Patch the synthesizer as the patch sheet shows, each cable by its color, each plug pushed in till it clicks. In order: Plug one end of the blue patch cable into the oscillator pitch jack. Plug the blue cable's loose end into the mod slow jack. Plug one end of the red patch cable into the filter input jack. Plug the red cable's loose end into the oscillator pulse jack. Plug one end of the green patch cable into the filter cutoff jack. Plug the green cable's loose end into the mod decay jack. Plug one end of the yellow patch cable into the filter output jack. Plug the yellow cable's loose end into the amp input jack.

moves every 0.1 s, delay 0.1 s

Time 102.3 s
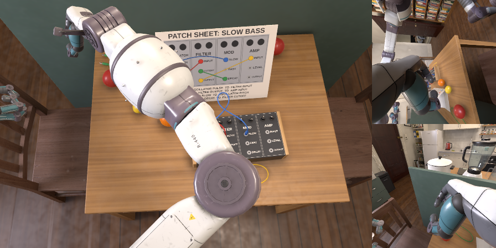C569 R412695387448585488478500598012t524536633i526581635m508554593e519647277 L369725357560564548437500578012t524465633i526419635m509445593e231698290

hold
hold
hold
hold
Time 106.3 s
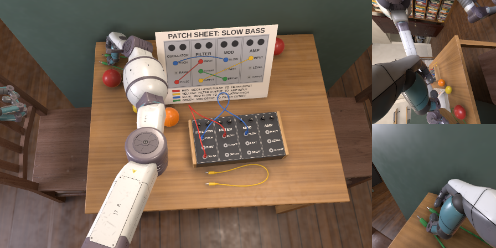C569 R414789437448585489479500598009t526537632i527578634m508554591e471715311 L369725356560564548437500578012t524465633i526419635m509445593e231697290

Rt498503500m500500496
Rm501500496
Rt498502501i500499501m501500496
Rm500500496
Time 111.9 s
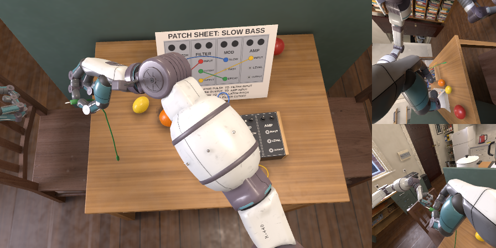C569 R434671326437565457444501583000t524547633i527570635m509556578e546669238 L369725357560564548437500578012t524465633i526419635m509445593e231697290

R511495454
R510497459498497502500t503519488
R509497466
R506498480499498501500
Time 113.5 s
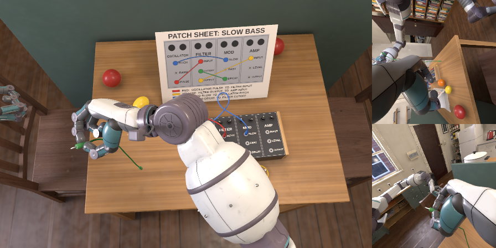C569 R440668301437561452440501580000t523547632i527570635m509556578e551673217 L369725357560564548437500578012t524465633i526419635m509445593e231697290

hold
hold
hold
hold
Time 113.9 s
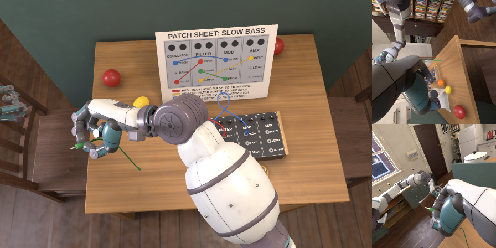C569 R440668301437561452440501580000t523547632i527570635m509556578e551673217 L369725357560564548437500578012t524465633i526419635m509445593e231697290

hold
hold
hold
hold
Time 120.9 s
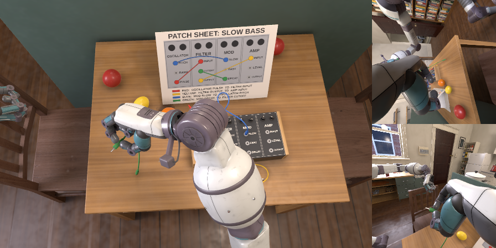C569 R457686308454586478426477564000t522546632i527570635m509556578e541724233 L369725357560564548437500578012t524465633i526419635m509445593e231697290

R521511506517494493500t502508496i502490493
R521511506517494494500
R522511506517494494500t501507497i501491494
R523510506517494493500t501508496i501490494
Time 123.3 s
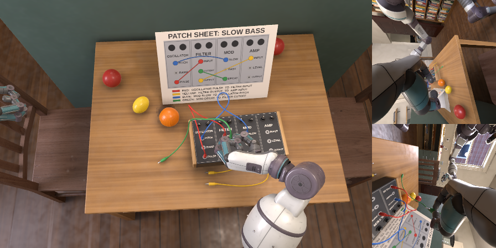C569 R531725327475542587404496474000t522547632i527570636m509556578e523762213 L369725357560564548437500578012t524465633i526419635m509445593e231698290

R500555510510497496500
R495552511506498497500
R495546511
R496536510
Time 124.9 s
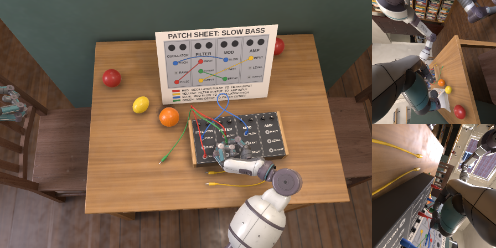C569 R531760334472530591405506469000t522546632i527570635m509556578e510774212 L369725357560564548437500578012t524465633i526419635m509445593e231698290

hold
hold
hold
hold
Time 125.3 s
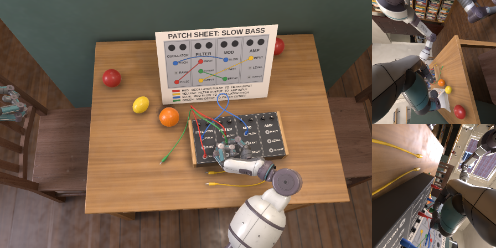C569 R531760334472530591405506469000t522546632i527570635m509556578e510774212 L369725357560564548437500578012t524465633i526419635m509445593e231698290

hold
hold
hold
hold
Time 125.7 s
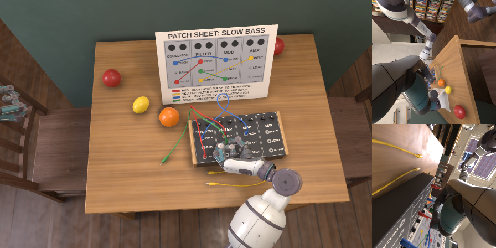C569 R531760334472530591405506469000t522546632i527570635m509556578e510774212 L369725357560564548437500578012t524465633i526419635m509445593e231698290

hold
hold
hold
hold
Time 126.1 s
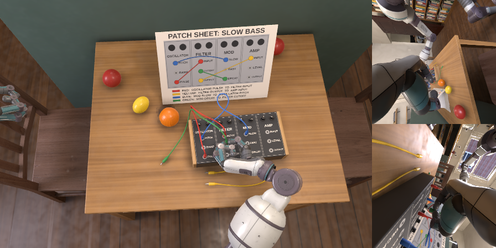C569 R531760334472530591405506469000t522546632i527570635m509556578e510774212 L369725357560564548437500578012t524465633i526419635m509445593e231698290

hold
hold
hold
hold
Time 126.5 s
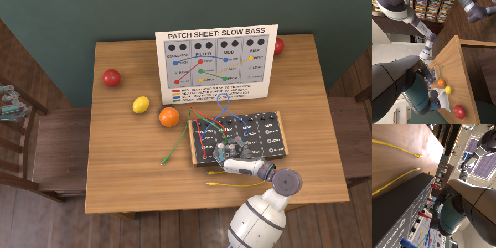C569 R531760334472530591405506469000t522546632i527570635m509556578e510774212 L369725357560564548437500578012t524465633i526419635m509445593e231698290

hold
hold
hold
hold
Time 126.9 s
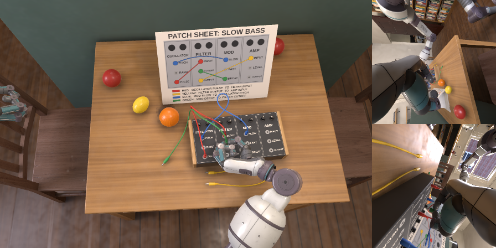C569 R531760334472530591405506469000t522546632i527570635m509556578e510774212 L369725357560564548437500578012t524465633i526419635m509445593e231698290

hold
hold
hold
R500504500
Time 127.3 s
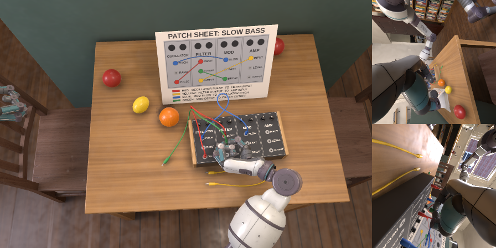C569 R531760334472530591405506469000t522546632i527570635m509556578e510774212 L369725357560564548437500578012t524465633i526419635m509445593e231698290

R499507501
R499508501
R500507501
hold
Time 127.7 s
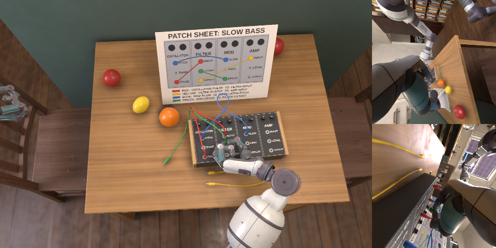C569 R531763335472530591405506469000t522546632i527570635m509556578e509775212 L369725357560564548437500578012t524465633i526419635m509445593e231698290

R500502500
hold
hold
hold
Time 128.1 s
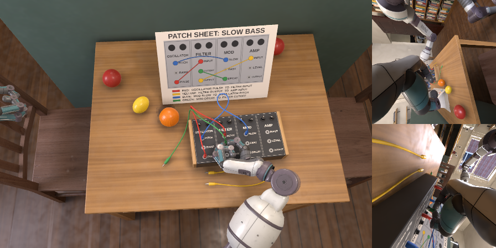C569 R531764335472530591405505469000t522546632i527570635m509556578e509775212 L369725357560564548437500578012t524465633i526419635m509445593e231698290

hold
hold
hold
hold
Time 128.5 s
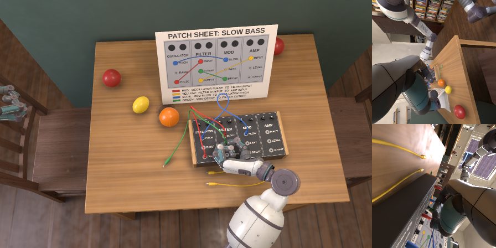C569 R531764335472530591405506469000t522546632i527570635m509556578e509775212 L369725357560564548437500578012t524465633i526419635m509445593e231698290

hold
hold
hold
hold
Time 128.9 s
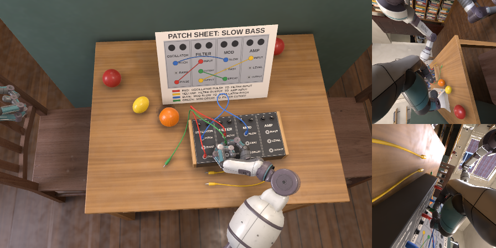C569 R531764335472530591405506469000t522546632i527570635m509556578e509775212 L369725357560564548437500578012t524465633i526419635m509445593e231698290

hold
R499502500
R499504501
R500505500
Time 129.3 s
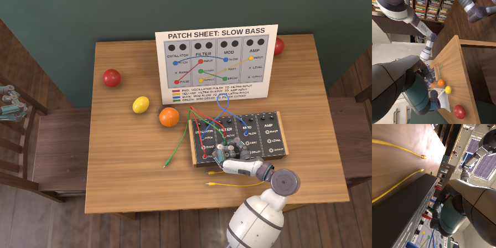C569 R531764335472530591405506469000t522546632i527570635m509556578e509775212 L369725357560564548437500578012t524465633i526419635m509445593e231698290

R502504499499500500500
R502504499498500500500
R503506499496501500500i503489493m500500501
R504508500493501501500t502510495i503487491
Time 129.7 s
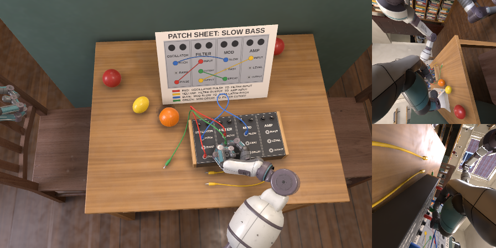C569 R531766335472531591405505469000t522546632i527570635m509556578e509775212 L369725357560564548437500578012t524465633i526419635m509445593e231698290

R504509500491500501500t503512494i503485490
R504509501492500500500t504514493i502483489
R503510501495500500500t505517492i504481487
R502511500t505518491i505479485
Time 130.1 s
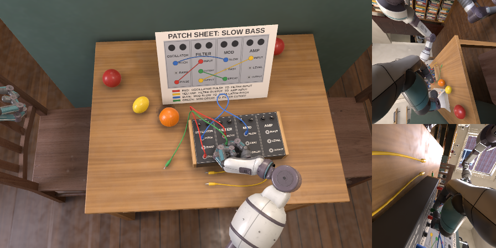C569 R532768335472541587405501469000t521547632i527571636m509556578e512773212 L369725357560564548437500578012t524465633i526419635m509445593e231697290

R502511501t506519489i504480487
R502509501t507519489
R502510500
hold
hold
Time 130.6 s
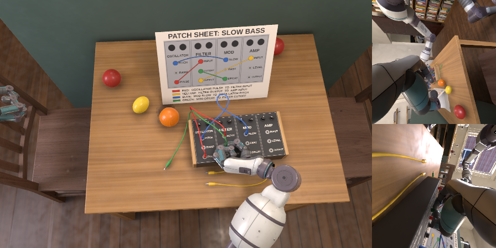C569 R532769335472541587405500469000t520547632i528571636m509556578e512773212 L369725356560564548437500578012t524465633i526419635m509445593e231698290

R502509500
hold
hold
R502506500
R501503500
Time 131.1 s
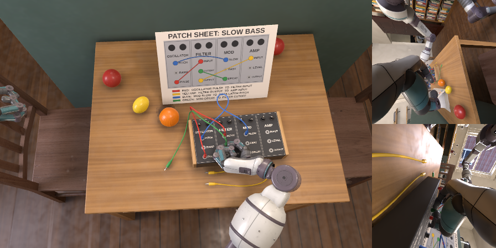C569 R532769335472541587405500469000t520548632i528571636m509556578e512773212 L369725356560564548437500578012t524465633i526419635m509445593e231698290

R500501500
R500499500
R500498500
hold
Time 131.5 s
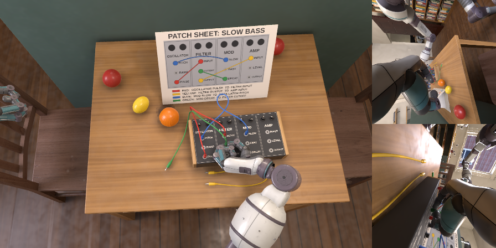C569 R532769335472542587405500469000t521547632i528571636m509556578e512773212 L370725357560564548437500578012t524465633i526419635m509445593e232698290

hold
hold
hold
hold
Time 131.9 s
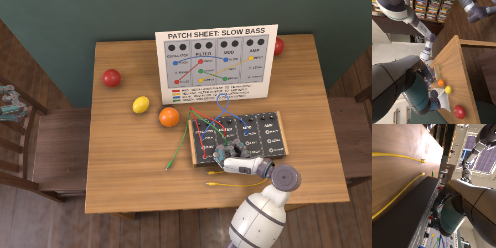C569 R532769335472542587405500469000t521547632i528571636m509556578e512773212 L369725357560564548437500578012t524465633i526419635m509445593e231698290

Rt505516491i503483489
Rt502507497i501492496
Rt500500499i501500500
Rt500499500i501501500
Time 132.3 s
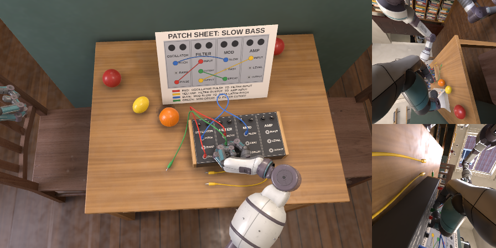C569 R532769335472541587405500469000t521547632i527571636m509556578e512773212 L370725357560564548437500578012t524465633i526419635m509445593e231698290

Rt500499500
Rt500499500i500501500
R500501500t500497500i500503500
Rt501493501i500507500m500499503
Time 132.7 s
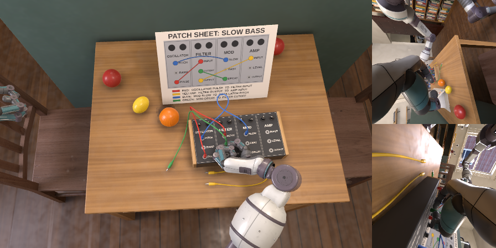C569 R532768335472542587405500469000t521546632i528572636m509556578e512773212 L369725357560564548437500578012t524465633i526419635m509445593e231698290

Rt502490500i499509499m500498508
Rt502493500i498506499m500498509
Rm500499509
Rt501499501i499500500m500500506
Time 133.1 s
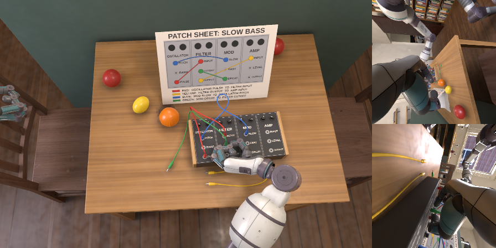C569 R532769335472542587405500469010t523537632i526581635m509554587e512773212 L369725357560564548437500578012t524465633i526419635m509445593e231698290

Rm500501504
hold
hold
hold
hold
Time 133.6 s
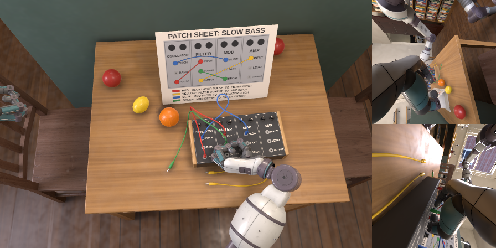C569 R532769335472542587405500469011t524536633i526581635m509554592e512773212 L369725357560564548437500578012t524465633i526419635m509445593e231698290

hold
Rm500500501
R502498495
R504495488
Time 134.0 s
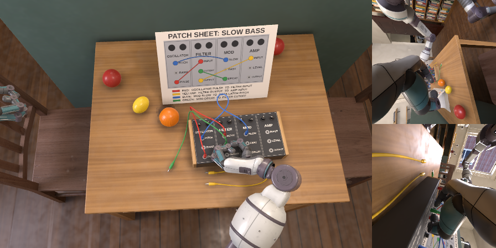C569 R532769335472542587405500469011t524536633i526581635m509554592e512773212 L369725357560564548437500578012t524465633i526419635m509445593e231698290

R505489482
R506483479
R506473480
R506467483
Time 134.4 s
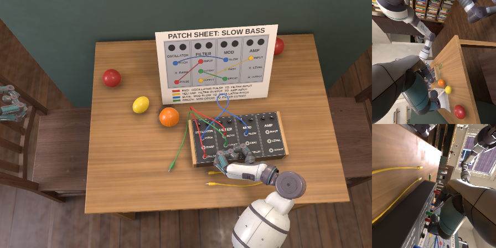C569 R534764328473542587405501470011t524536633i526581635m509554593e513772207 L370725357560564548437500578012t524465633i526419635m509445593e231698290

R505466486e517484485
R504470488e520480481
R502481492e512487488
Re503496497
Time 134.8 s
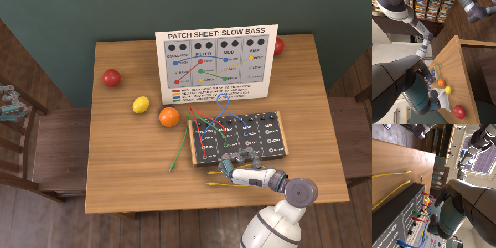C569 R537750321473542587405501470011t524536633i526581635m509554593e520766201 L369725357560564548437500578012t524465633i526419635m509445593e231698290

R500500500
hold
hold
hold
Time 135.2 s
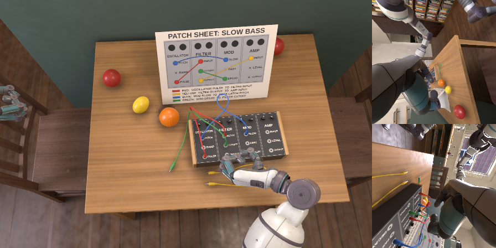C569 R537749320472542587405500469011t524536633i526581635m509554593e520765200 L369725357560564548437500578012t524465633i526419635m509445593e231697290

hold
hold
hold
hold
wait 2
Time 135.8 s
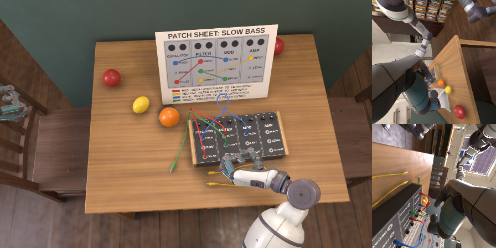C569 R537749320472542587405500469011t524536633i526581635m509554593e520765200 L369725357560564548437500578012t524465633i526419635m509445593e231697290

hold
hold
hold
hold
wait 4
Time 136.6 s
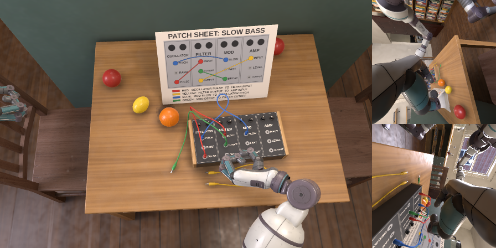C569 R537749320472542587405500469011t524536633i526581635m509554593e520765200 L369725357560564548437500578012t524465633i526419635m509445593e231697290

hold
hold
hold
hold
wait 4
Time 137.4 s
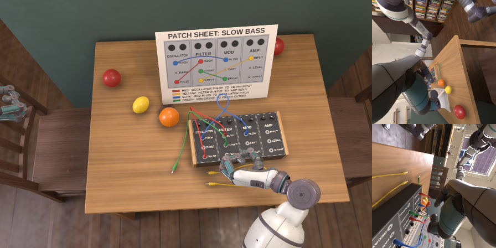C569 R537749320472542587405500469011t524536633i526581635m509554593e520765200 L369725357560564548437500578012t524465633i526419635m509445593e231697290

hold
hold
hold
hold
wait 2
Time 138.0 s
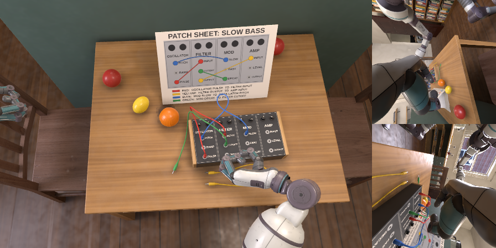C569 R537749320472542587405500469011t524536633i526581635m509554593e520765200 L369725357560564548437500578012t524465633i526419635m509445593e231697290

hold
hold
hold
hold
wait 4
